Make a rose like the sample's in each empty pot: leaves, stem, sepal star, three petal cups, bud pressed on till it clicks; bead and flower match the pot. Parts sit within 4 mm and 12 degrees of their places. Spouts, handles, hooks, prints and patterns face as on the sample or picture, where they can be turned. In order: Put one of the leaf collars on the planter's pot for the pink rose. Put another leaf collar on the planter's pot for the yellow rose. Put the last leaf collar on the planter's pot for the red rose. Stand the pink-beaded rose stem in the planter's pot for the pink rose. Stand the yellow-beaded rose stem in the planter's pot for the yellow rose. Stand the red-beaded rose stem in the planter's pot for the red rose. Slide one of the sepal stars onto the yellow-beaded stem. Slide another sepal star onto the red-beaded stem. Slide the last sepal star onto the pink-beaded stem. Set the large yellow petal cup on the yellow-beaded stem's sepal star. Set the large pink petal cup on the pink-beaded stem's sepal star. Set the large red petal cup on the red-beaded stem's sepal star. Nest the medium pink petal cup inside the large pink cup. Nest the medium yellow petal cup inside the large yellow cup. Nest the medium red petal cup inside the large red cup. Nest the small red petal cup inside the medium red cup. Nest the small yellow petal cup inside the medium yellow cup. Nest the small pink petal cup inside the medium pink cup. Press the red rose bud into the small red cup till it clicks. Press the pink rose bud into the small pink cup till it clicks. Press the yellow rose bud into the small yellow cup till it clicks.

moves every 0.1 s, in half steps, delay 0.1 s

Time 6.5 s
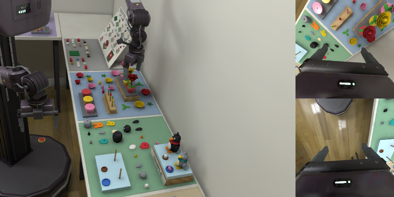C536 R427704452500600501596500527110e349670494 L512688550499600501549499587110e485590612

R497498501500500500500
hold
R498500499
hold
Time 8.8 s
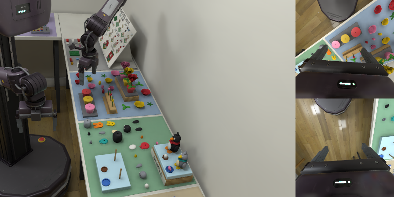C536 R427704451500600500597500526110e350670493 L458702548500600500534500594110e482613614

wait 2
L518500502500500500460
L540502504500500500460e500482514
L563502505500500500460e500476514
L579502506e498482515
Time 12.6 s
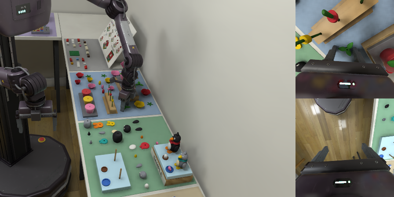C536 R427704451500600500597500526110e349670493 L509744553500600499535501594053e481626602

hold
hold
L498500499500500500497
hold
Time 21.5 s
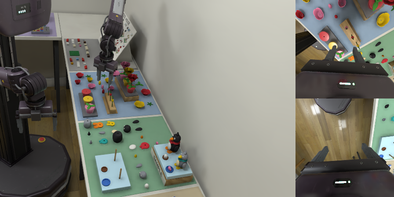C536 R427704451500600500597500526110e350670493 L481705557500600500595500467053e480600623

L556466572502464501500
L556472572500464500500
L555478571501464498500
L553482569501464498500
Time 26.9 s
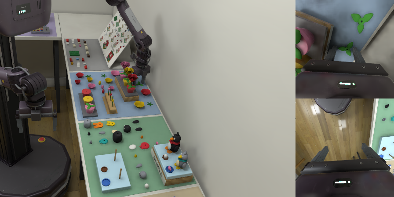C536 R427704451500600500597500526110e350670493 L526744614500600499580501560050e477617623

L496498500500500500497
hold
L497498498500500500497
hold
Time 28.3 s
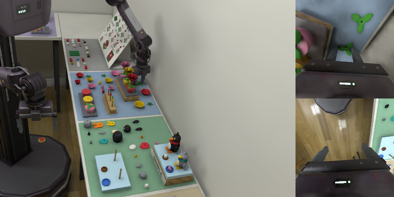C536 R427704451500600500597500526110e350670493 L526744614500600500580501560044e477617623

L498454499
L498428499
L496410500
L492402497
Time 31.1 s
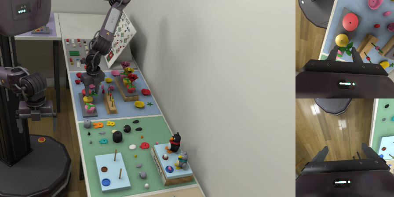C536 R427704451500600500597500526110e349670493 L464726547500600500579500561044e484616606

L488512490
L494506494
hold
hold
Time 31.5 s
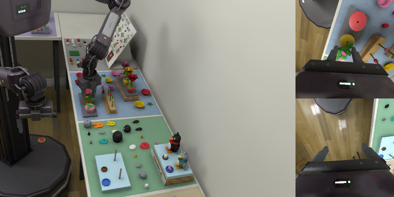C536 R427704451500600500597500526110e349670493 L461729544500600500579500561044e484619602

hold
L497498501
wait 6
L499500502
hold
hold
hold
L491502511
L484506521
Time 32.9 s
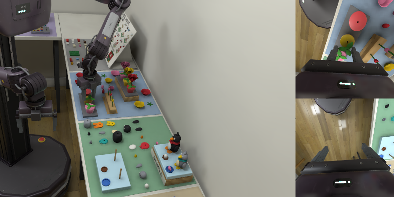C536 R427704451500600500597500526110e349670493 L461729544500600500579500561044e484619602

L484508521
L489508514
L493508507
L496506502
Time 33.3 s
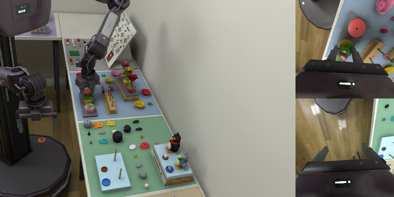C536 R427704451500600500597500526110e349670493 L458731548500600500579500561044e483620605

L498506499
L500508500500500500509
Le503498492
hold
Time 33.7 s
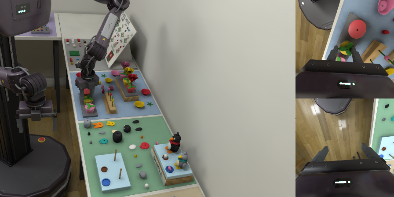C536 R427704451500600500597500526110e349670493 L458733548500600500579500561044e483621605

hold
hold
hold
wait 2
L501476503
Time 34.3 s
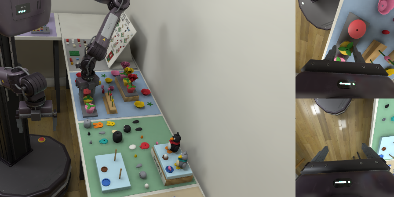C536 R427704451500600500597500526110e349670493 L458733548500600500579500561053e483620604

L504454509500498500500
L518438528500494500500
L533432549500490500500
L543434563500486500500
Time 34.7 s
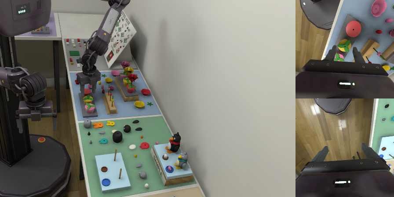C536 R427704451500600500597500526110e349670493 L460725551500600500578500563053e483615610

L547440571500486500500
L551446576500486500500e459450586
L555450578500484500500
L556456579502484501500
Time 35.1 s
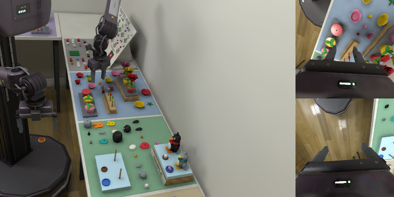C536 R427704451500600500597500526110e350670493 L472710568500600499570501572053e472602635

L555462581502484501500
L555470581501484498500
L555476581501484498500
L555482581500484500500
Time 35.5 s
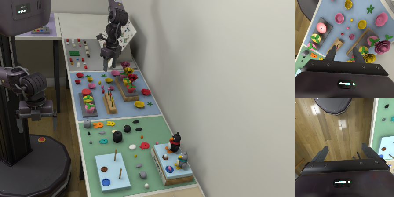C536 R427704451500600500597500526110e350670493 L483703584500600499562501579053e462599646

L557486582500484500500
L558488584501482498500
L559490585501482498500
L559498585503484499500
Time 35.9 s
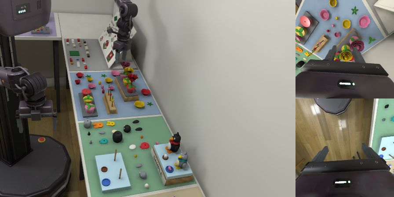C536 R427704451500600500597500526110e350670493 L498700604500600499550501587053e452597653

L559508585500484500500
L557526582500484500500
L553544577501484498500
L546562565501486498500
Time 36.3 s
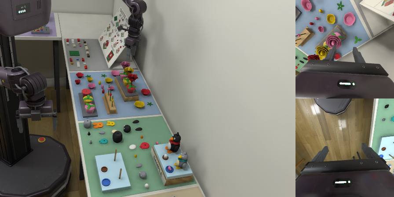C536 R427704451500600500597500526110e350670493 L510702621499600499540501592053e453597652

L537576557501488498500
L529584544501490498500e556520457
L522586533501492498500e553528451
L518574521
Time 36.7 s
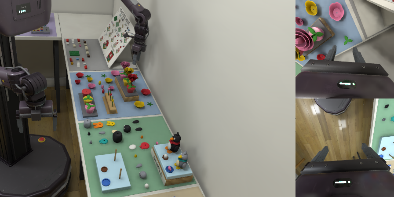C536 R427704451500600500597500526110e350670493 L518719634499600499531501595053e462601645

L504562512
L500544504
L496530502500498500500
L497516501
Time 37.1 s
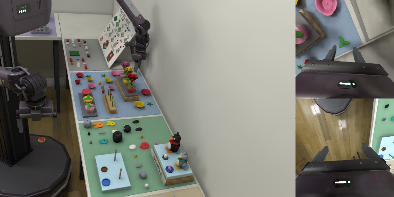C536 R427704451500600500597500526110e349670494 L521734638500600500529501596053e470609637

hold
hold
L497498498
hold
hold
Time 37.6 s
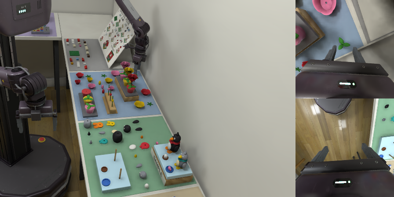C536 R427704451500600500597500526110e350670494 L521736637499600499529501596053e470610636

hold
hold
hold
L497496498
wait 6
L496510500501502498500
L496524500
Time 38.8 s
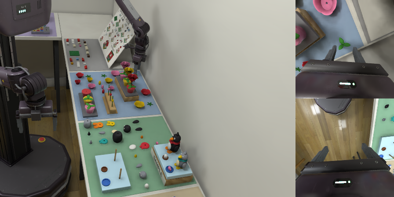C536 R427704451500600500597500526110e350670493 L521736637500600500529501596053e470609636

L497532501500502500500
L498532499
L498524499500502500500
L498514499
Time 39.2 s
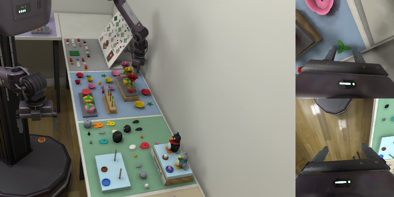C536 R427704451500600500597500526110e350670493 L521743637500600500530500595053e471614633

L496506500
hold
hold
L498498499500500500497
hold
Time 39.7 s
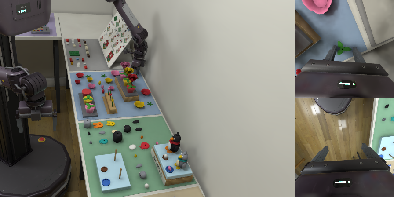C536 R427704451500600500597500526110e349670494 L521744637500600500531500595053e472616631

hold
L497498498500500500497
hold
L497498501500500500497
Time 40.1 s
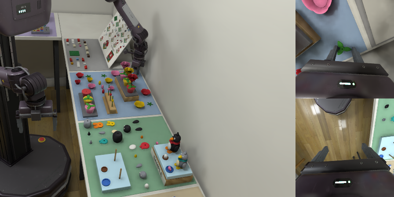C536 R427704451500600500597500526110e350670493 L521744637500600500531500595047e472616631

hold
L497498501500500500497
hold
hold
L497498498
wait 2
L498476499
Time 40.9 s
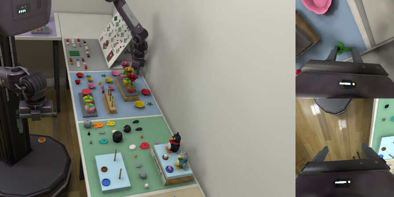C536 R427704451500600500597500526110e350670493 L521744637500600500531500595044e472616631

L497450498
L493424496
L488410490
L484402485500502500500
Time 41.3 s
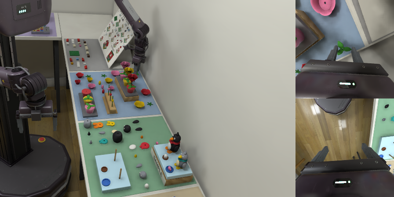C536 R427704451500600500597500526110e349670494 L521735637500600500531500595044e469609637

L477402476
L469408466500504500500
L461414456
L453428447499506502500
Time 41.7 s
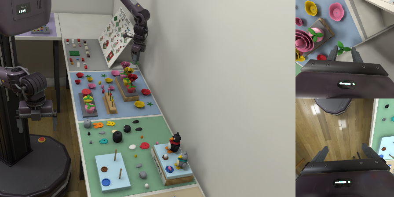C536 R427704451500600500597500526110e350670493 L515712631500600500533500594044e456598650

L444444438499506502500
L438462430500506500500
L436476426500508500500e487502506
L433490424499508502500e498504499
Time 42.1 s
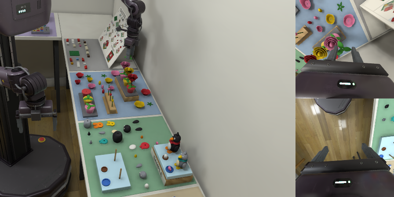C536 R427704451500600500597500526110e350670493 L505702619501600500537500593044e450597654

L433500424499508502500e509504494
L434510425500508500500e519504489
L436518426500506500500
L436524426499506502500
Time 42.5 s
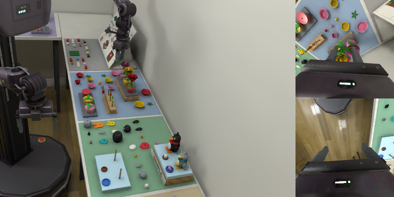C536 R427704451500600500597500526110e350671493 L492702602500600500542500591044e451597653

L437532429500508500500
L438540430500508500500e559512457
L438546430500506500500e566512445
L442548432500506500500
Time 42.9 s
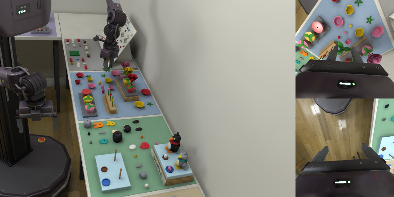C536 R427704451500600500597500526110e350670493 L478709586500600500547500588044e461600646

L439554435499508502500
L448552441
L454548449498504499500
L462538459498506499500
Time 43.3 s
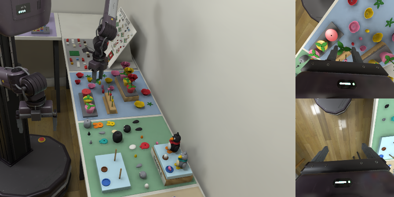C536 R427704451500600500597500526110e350670493 L465722570499600500551500586044e476609628

L471530467
L481520478500502500500
L487514487
L494506494
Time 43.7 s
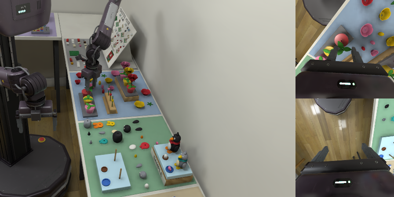C536 R427704451500600500597500526110e349670493 L460728564500600500554500584044e479614621

L497502498
hold
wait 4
L499500502
hold
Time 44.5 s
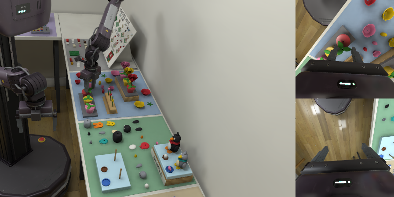C536 R427704451500600500597500526110e350670493 L459729563500600500554500584044e479614621

hold
hold
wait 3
L487502506
L479504510e500500500
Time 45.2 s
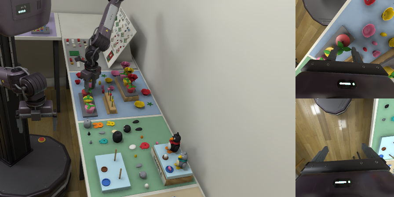C536 R427704451500600500597500526110e350670493 L459729564500600500554500584044e479614621

L479506510
L486508507
L490508505
L497508501
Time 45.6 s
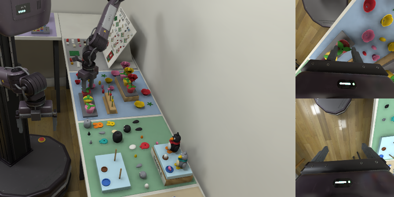C536 R427704451500600500597500526110e350670493 L456731566500600500554500584044e478615622

L498508499
L497506501500500500509
L497504501
hold
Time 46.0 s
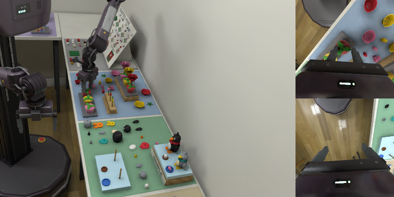C536 R427704451500600500597500526110e350670493 L456733566500600500554500584044e478616621

hold
hold
L498498499
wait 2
L502476501500502500468
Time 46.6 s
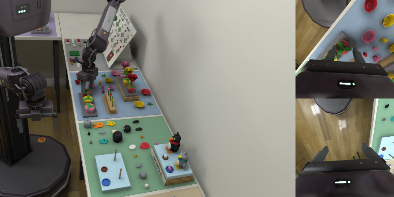C536 R427704451500600500597500526110e350670493 L456733566500600500554500584053e478616621

L510452499500504500500
L535440501500514500500
L560440503500524500500
L574446500500532500500
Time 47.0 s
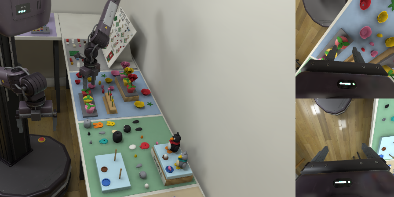C536 R427704451500600500597500526110e350670493 L459725566500600499558501581043e478611625

L577458502501536498500e502466504
L575472501501534498500
L567484500500530500500
L548494500500522500500
